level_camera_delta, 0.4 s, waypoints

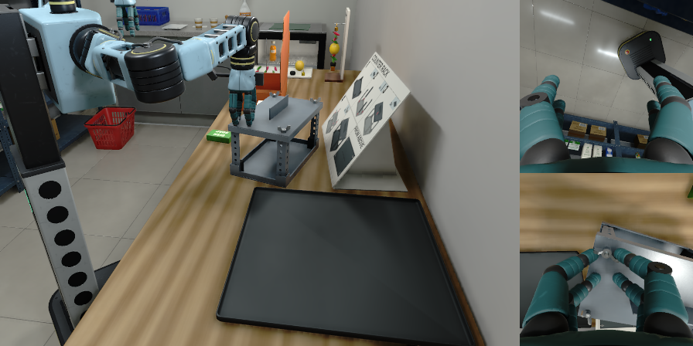R -43 374 968, 0 100 -1, 16 1 99, 18, tips 18 -17 132, 19 17 132, -19 16 131, -19 -16 131. L -468 231 1470, 0 100 0, 14 0 -99, 112, tips 19 66 131, 19 -66 131, -19 -66 131, -19 66 131. Base. Camera 1404, 0 49 87, 100 0 0

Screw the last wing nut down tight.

R497487515500398500490t501503499i500494498m500500500r500500500 L501500500 B500500500
